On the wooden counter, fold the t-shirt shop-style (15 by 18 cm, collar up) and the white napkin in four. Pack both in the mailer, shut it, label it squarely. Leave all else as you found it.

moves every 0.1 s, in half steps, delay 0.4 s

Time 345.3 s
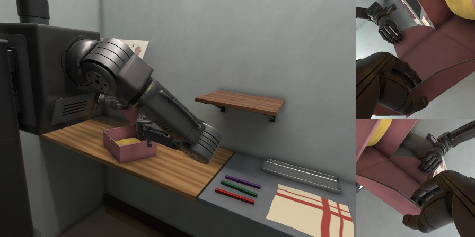C517 R477580501551509585414500551015t513526605i517554605m503553605r490553602l477555592e521561395 L436580557590509543457500590015t512474605i518446605m504447606r490446602l477445592e368545495

Rm500494500l500495500 Li500504500
Rt501509496i500495497m500498498r500498499l500494500 Lt500500499i500504500m500501499
Rt502518492i499492496m500497497r500496498 Lt500500499i500505500r500501499
Rt503524488i499489494m501495496r501495498 Lt500498499m500502499r500502499
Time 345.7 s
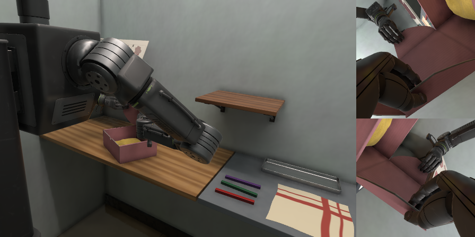C517 R477580501551509585414500551003t513531605i518547606m503547606r490546603l477549592e521561395 L436580557590509543457500590005t513470605i518450605m504454606r490453603l477452592e368545495

Rt503522490r501496498 Lt501488497i500503499m500505499r500502499l500503500
Rr501495498l501499499 Lt502480493i499506496m500506497r500503499
Lt503475489i499509495m500508496r501504498
Rr501496498 Lr501505498l501502499
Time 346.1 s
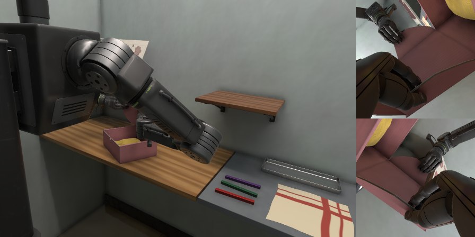C517 R477580501551509585414500551000t513533604i518545605m503545605r489544603l476542592e521561395 L436580557590509543457500590002t512470605i518455605m504456606r489456603l477456592e368545495

Li499508496m501508496
L499500497500500500500t503477490r501504498
hold
Ll500501499
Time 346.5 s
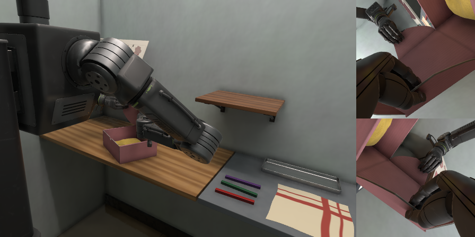C517 R477580501551509586414500551000t513533604i518544605m504545605r489544603l477542592e521561395 L436580557590509543457500590000t512468605i517457604m503457606r489457603l476458592e368545495

R499502497500502500500
R498502495500506500500 L498502488500498500500
R497504490500508500500 L499504476500496500500
R503504486502508501500 L503504460500492500500e409506489
R511504483502506501500 L506504448498490499500
R525504480 L516504440498486499500
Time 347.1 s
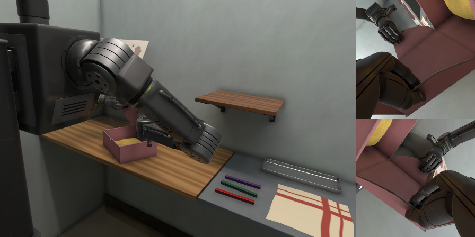C517 R477580501551509585414500552000t513533604i518544605m504545605r490544602l477542592e521561395 L436580557590509543457500590000t512468605i516457604m502457606r490457602l476459592e368545495

R538506481 L523506434498484499500
R548506483499500502500 L531504430498482499500i501507497m502508495
R556506484499498502500 L538504429500480500500
R560506486499496502500 L541504430500480500500
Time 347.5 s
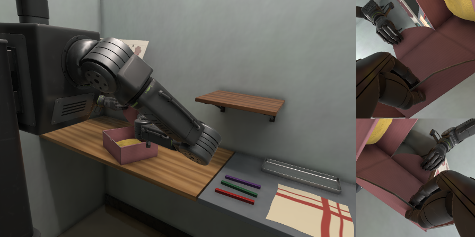C517 R477580500554508584416500555000t513533604i518544605m504545605r490544602l477542592e520562394 L437580552588509547453499588000t512468605i516457604m502457606r490457602l476458592e357545493

R562506486 L544506429498478499500
R561508488 L547506433498480499500
R557508489 L548506435498482499500
R551508486499506502500e514484477 L553508444
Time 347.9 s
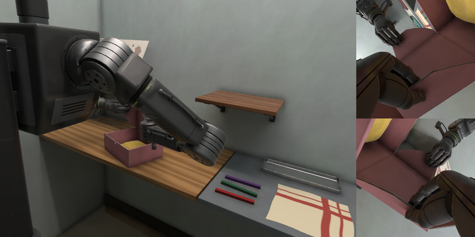C517 R484580497554508584416500554000t513533604i518544605m504545605r490544602l477542592e523560390 L441581542582509556444499583000t512468605i518457604m504458605r490457602l476457592e345547489

R545508484499512502500 L556508452499496497500t503476489i498506497m500507496r500503499l502503499
R537508485499516502500 L555508462
R528508485499520502500 L550508468499504497500
R516508492499520502500 L539506473
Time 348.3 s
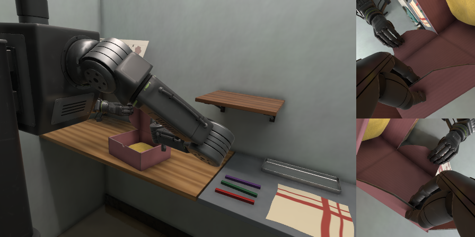C517 R493581495553508584415500553000t513533604i518544605m504545605r490544602l477542591e526557384 L448581533576509565435499576000t512468605i519457604m504458605r490457602l476456592e341551485

R506508496499520502500t504522490i499491496l499500500 L531506478498504499500
R495506502499520502500 L520506482498504499500
R490506504499520502500 L513506488
R489506506 L507506492498504499500
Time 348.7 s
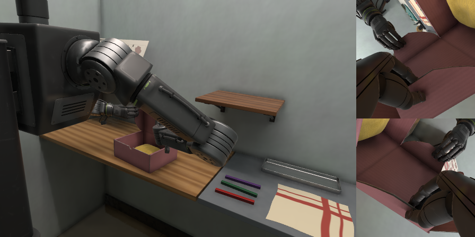C517 R499581493560508580420500560000t513533604i518544605m504545605r490544602l477542591e527556382 L455582527575508566434499575000t512468605i517456604m505457605r489457603l477455593e344554484

hold
hold
hold
hold
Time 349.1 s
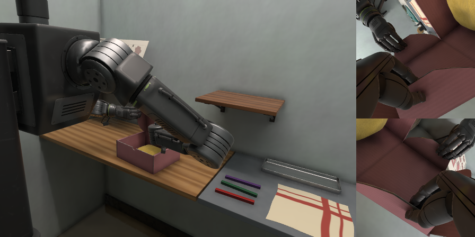C517 R499582493568508573427500568000t513533604i517544605m504544605r490544602l477542592e525558384 L458582525576508565435499576000t511468605i517456604m505458605r489457603l477455593e346555484

hold
hold
Lt505475489m499507496r501504498l502506498
Rm500497499l500499500
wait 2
R495508496 L499508493498500499500i501506498m501506497r501503499
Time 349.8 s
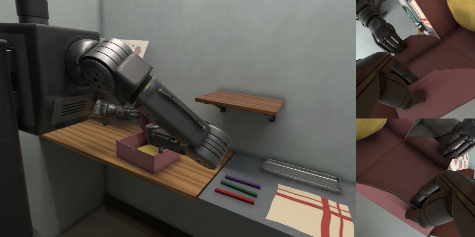C517 R498582493569508572428500570000t513533604i517544605m504544605r490544602l476542592e524559385 L458582525576509565435499576000t511468605i517456604m505458605r489457602l477455593e346555484

R488514493499498502500 L494512489498498499500
R481520488499496502500 L488520482498496499500
R476526484l500498500 L483526478499494497500
R475532481499494502500t505522490 L480532475
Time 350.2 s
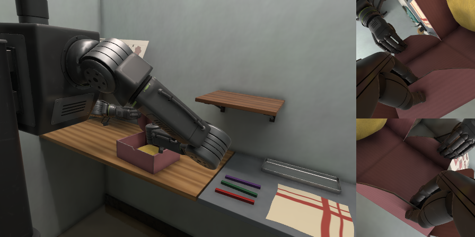C517 R498582493569508572428500570000t513533604i517544605m504545605r490544602l477542592e524559385 L458582524576509565435499576000t511468605i517456604m503458605r489457602l476455593e346555484

R474536479i500491497 L481536473498496499500
R478536480r500498499 L482536475
R482534482 L485534479t506475489m500507496l500504498
R488530487 L489530485
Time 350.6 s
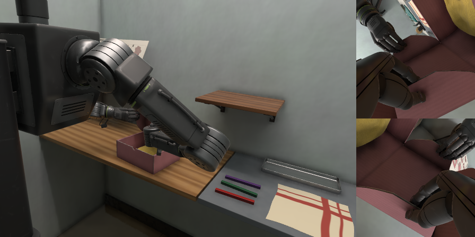C517 R496584491568508572427501569000t513533604i517544605m504544605r490543602l476542592e523560384 L456584522574508567433499574000t511468605i518456605m504458605r490457602l477456593e344557482

R491522490i498491496 L494522489
R495516496 L496516494t507476489l499502499
hold
hold
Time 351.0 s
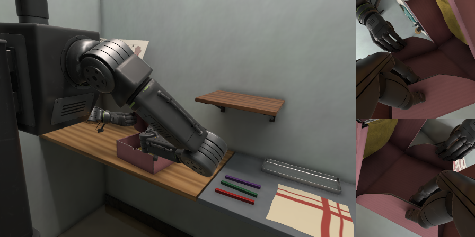C517 R492589488567508574426501567000t513533604i519544605m504544605r490543601l477542592e521563382 L453589518573509568432499573000t511468605i519456605m503458605r490458602l478457592e341561478

hold
hold
R499510497 L499512497
R497518492499498502500 L496518494
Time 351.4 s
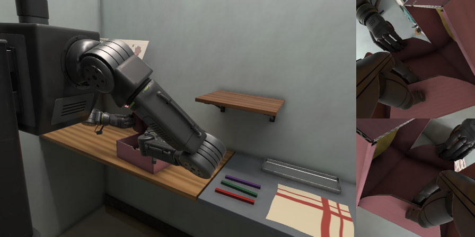C517 R491591487567508574426500567000t513533604i517544605m504544605r490543601l476541592e521564381 L452591517573508568432499573000t511468604i519455605m502458605r490458602l477457591e340562476

R494530489e498502495 L491530490497500501500t508476489
R491538485498496504500 L488540487497498503500
R490546483496496505500 L486548486i498508496
R490550483496494505500 L486552486494498504500
R493550486496494505500 L487550488495498502500
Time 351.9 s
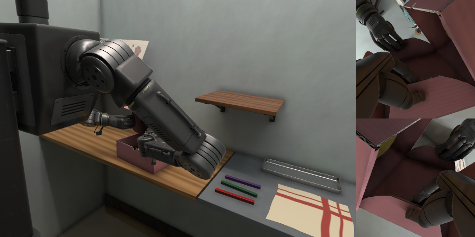C517 R491592487567509574426500567000t513533604i517544605m504544605r490543601l476541592e520564381 L452592517573509568432499573000t511467604i519455605m502458605r490458602l477457591e340562476

R494546489496494505500i499489495r500499500l500499499 L490548492494496504500
R497540492 L493542495t506478490i500510496m502508496l500501500
R497532492497496503500 L495534496
R498524495 L496526498
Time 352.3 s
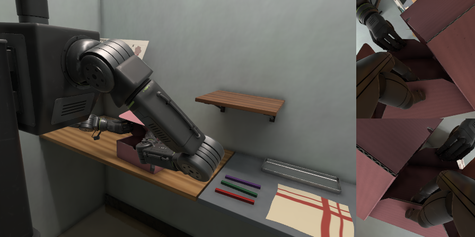C517 R489598484565511575424500565000t513534604i517545606m504544605r490543601l477541592e519565380 L450598514572511569431499572000t512466604i517454605m502457605r490458602l476458591e340565473

R499516497 L498520499
hold
R498506499499500502500
Lt504479490m499509495l501501500
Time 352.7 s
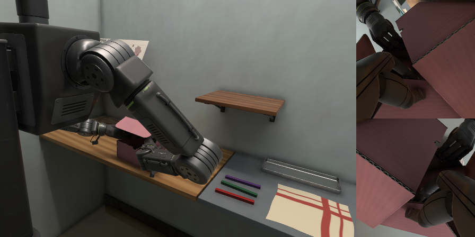C517 R489604483563513576423500564000t514534604i516545605m504544605r490543602l477541592e518566379 L449604513571513570430500571000t514466604i518454605m504457605r490458602l476458591e340567470

R500502500
hold
hold
hold
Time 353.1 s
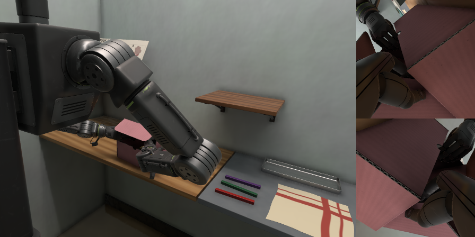C517 R489606483563513577423500563000t514534604i516545605m504544605r490543602l477541591e518567379 L448605513571513570430500571000t514466604i518454605m504457605r490458602l476458591e340568469

hold
Rt502521490i501488495m499498499l499499500
R502502501
hold
Ri498489495
Lt503479490m503509495r500502499
hold
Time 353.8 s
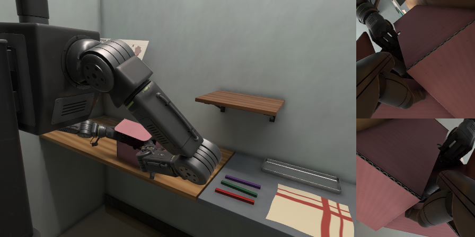C517 R489606483563513577423500563000t514534604i517545605m504544605r490543602l477541592e518567379 L448605513571513570430500571000t513466604i518454605m501458605r490458602l476458592e341568469

hold
R501502498 L497504503t502489496i500505498m500505498r500501499
R503502497 L494504504t499500500i499500500m499501500r501500500
R507502494 L491502507t500501500i500499500m499499500r500499500l500499500
